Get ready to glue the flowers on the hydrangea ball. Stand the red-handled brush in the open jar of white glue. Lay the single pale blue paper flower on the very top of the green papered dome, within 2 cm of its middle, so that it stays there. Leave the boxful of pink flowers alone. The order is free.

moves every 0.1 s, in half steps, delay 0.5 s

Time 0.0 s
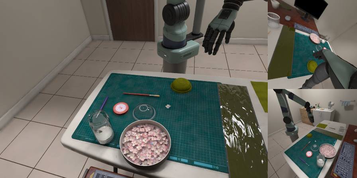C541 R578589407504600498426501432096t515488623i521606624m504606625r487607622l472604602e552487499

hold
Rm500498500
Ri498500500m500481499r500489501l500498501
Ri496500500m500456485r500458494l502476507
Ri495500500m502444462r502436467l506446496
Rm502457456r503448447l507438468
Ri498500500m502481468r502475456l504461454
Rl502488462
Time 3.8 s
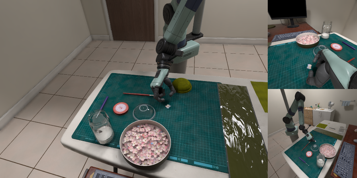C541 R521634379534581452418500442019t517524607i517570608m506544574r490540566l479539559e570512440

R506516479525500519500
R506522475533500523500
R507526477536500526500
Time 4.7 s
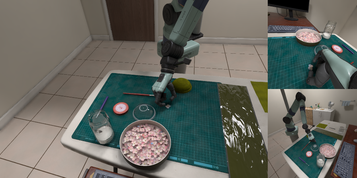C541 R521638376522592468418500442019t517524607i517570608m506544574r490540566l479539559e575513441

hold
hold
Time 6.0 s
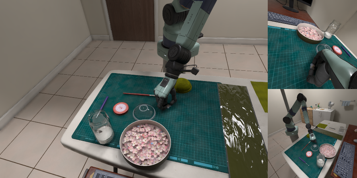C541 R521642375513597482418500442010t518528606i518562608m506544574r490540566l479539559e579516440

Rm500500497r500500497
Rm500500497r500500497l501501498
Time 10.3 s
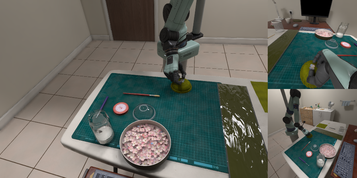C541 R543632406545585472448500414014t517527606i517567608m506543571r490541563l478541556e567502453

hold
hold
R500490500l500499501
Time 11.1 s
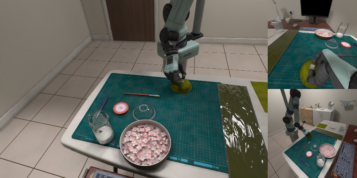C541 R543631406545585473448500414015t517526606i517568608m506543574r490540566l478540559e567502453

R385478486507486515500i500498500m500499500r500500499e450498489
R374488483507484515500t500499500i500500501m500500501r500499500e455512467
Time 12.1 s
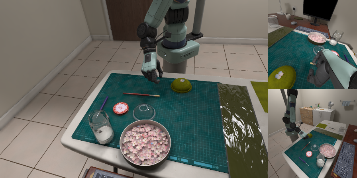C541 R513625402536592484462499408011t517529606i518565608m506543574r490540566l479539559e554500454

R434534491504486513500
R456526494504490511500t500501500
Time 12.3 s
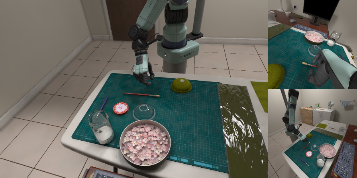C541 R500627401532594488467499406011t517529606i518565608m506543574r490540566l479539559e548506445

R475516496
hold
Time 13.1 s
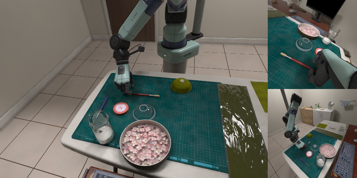C541 R481635399522597495478500402010t518530606i518565608m506543574r490540566l479539559e537517433

R494538500
R497524499
R499514498499500503500
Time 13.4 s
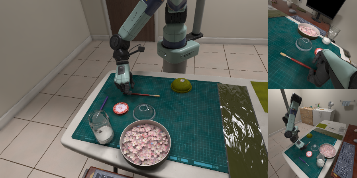C541 R481635399522597495478500402010t518530606i518565608m506543574r490540566l479539559e537517433

hold
R500502500t500504500i501495500
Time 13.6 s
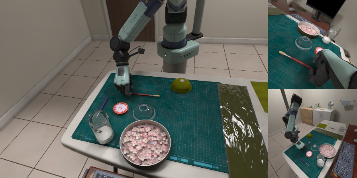C541 R480638399520598496478500402010t518530606i518565608m506543574r490540566l479539559e537518432

hold
Rt500504500i500495500
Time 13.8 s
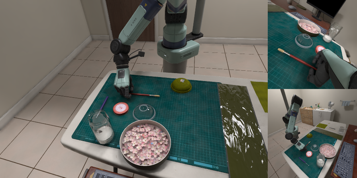C541 R479641399520598496478500402010t518530606i518565608m506543574r490540566l479539559e536520431

Rt500503500i500495500
Ri500495500
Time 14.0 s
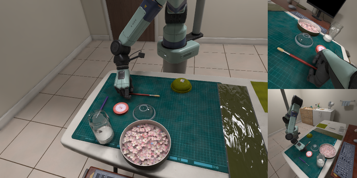C541 R479642399519598496478500402010t518530606i518564608m506543574r490540566l479539559e535521430

Rt500502500i501495500
Rt500502500i501495500
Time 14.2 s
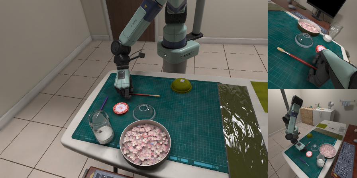C541 R479642398519598496478500402006t518532606i518561608m506543574r490540566l479539559e535521430

Rt500503500i501495500
Rt500499500i500499500
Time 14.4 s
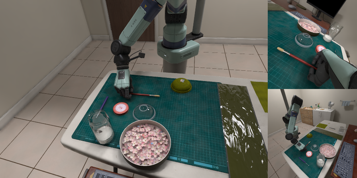C541 R479642399519598496478500402003t518533606i518559608m506543574r490540566l479539559e535521430

Rt500501499i500498498m500500499r500500499
Rt501505497i501496496m500500497r500500497l500500498
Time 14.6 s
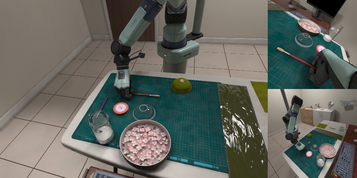C541 R479642398518598495478500402000t518535606i519556608m506543574r490540566l479539559e535521430

Rt501507497i501494496l501500497
Rm500500497r500500497
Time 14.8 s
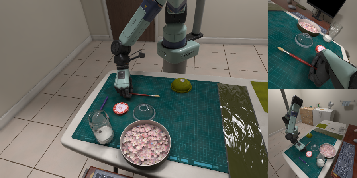C541 R479642398518598495478500402000t518535606i519554608m506543574r490540566l479539559e535521430

Rt501507497i501494497m500500497r500500497l501501497
Rt500504499i500496499m500500497r500500497
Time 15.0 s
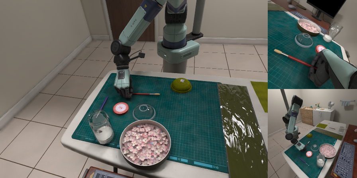C541 R479642398519598495478500402000t518535606i519554608m506543574r490540566l479539559e535521430

Rt500502499i500498499m500500497r500500497l500500498
Rm500500497r500500497l500500498
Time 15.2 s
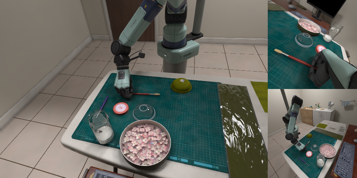C541 R479642399519598496478500402000t518536605i519553607m506544572r490540564l479539558e535521430

Rm500500497r500501498
Rl500501499
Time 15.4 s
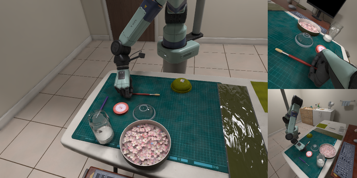C541 R479642399519598496478500402000t518536605i519553607m507544571r490540563l479539557e535521430

R500500500
R500494500
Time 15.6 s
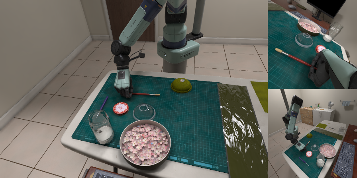C541 R479642399519598495478500402000t518536606i519553607m507544569r490540561l479540555e535521430

R500484500m500501499r500501499e509494503
R500476500
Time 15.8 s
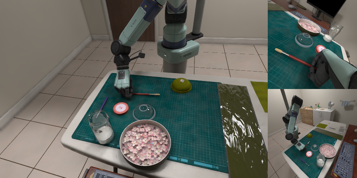C541 R479642399519598496478500402000t518536605i519553607m507544566r490540559l479540553e535521430

R499468498501498502500
R498452494498494511500
R497432491493488523500
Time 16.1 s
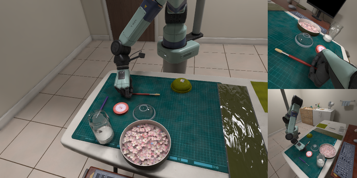C541 R479642399519598496478500402000t518536605i519553607m507544566r490541559l479540553e535521430

R497414484491484535500e553444550
R493402479489480542500e561442555
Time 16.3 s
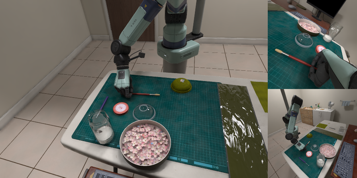C541 R479641399519598495478500402000t518536605i519553607m507544565r490541559l479541553e535521430

R493398473489478544500
R489398468488478546500
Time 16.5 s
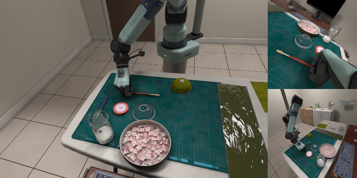C541 R479638398518598496479500402000t518536605i519553607m507545565r490541558l479541553e538518432

R487398462488478546500
R485400456488478546500e543462551
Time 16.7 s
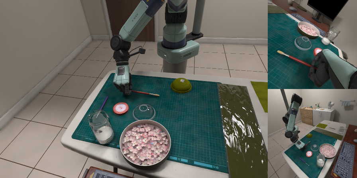C541 R478633398512599494482496402000t518536605i519553607m507545565r490541558l479541553e541514435

R484402453488478546500e538470544
R483406449486480547500e534478537
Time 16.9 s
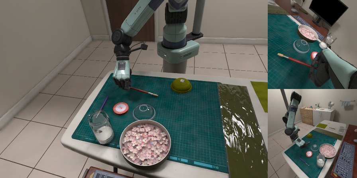C541 R477625396500600492488492401000t518536605i519553607m507545565r490541558l479541553e546510440

R482408445486480545500e527482529
R480412441486478545500
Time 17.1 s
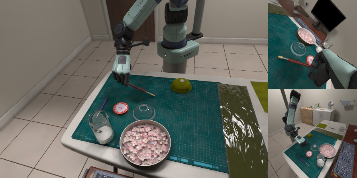C541 R476619394492599489494489401000t518536605i519553607m507545565r490541558l479541553e548507442

R477414438488478546500
R476418434488478546500i501496499
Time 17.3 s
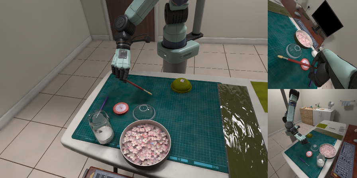C541 R475611390480597485501485401000t518536605i519553607m507545565r490541558l479541553e552504447

R475420431488478546500r499501499l500501499
R474424429486478547500t501503499i501496498e512514479
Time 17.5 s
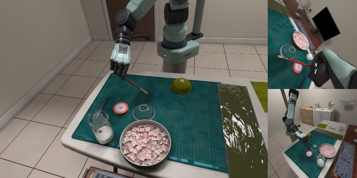C541 R473603386469593481509483402000t518536605i519553607m507545565r490541558l479541553e555502450

R473428425486478547500t501505498i501496497m500500499e511522469
R471434421486478547500i501495497r500501499l500500499e507528460
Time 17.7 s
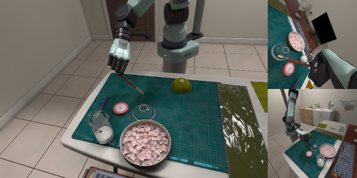C541 R470594380456586474519480404000t518536605i519553607m507545565r490541558l479541553e557501453

R470440417486478545500t500505498i500496497m500500498e500534451
R467446414486480545500i500495497r500501499
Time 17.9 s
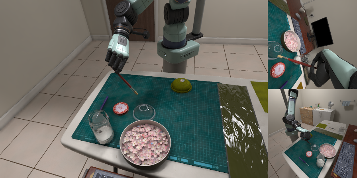C541 R468587375448579468527481406000t518536606i519553608m507545565r490541558l479541553e558501453

R467456410486478545500t500506497i500494496
R467466408486478547500i501495497r500500499
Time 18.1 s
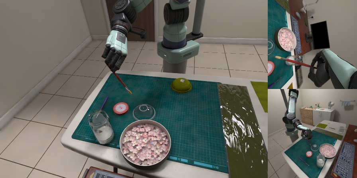C541 R466581369440571463536482408000t518536606i519553608m507545565r490542557l478541552e559502450

R469480413488478546500
R473490425488480546500t501507497i502494496
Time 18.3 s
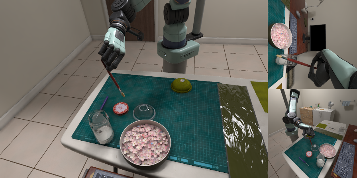C541 R464577364436564458541483411000t518536606i520553608m507545564r490542557l478542552e559503449

R479500444488482540500i502493496e483556444
R485504461489486531500t501508497i501492496e488546458
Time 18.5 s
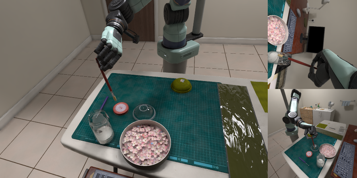C541 R460571355430551451550486415000t518536606i519553608m507545563r490543557l478541552e558508442

R490504478494490519500t500505498i499494497l500501499e493530473
Rt500503499i499496498
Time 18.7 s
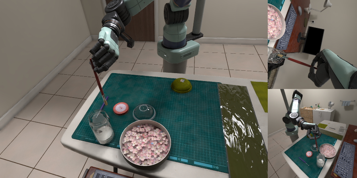C541 R457567348427541445557490418000t518536606i519553608m507545563r490543556l478541551e556512437

R499500496m500500501r500500501l501500501
R500500500499500503500m500500502
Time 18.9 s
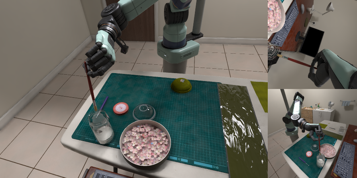C541 R455566342426530440562495422000t518536606i520553608m507545563r490543556l478541551e554517432

hold
hold
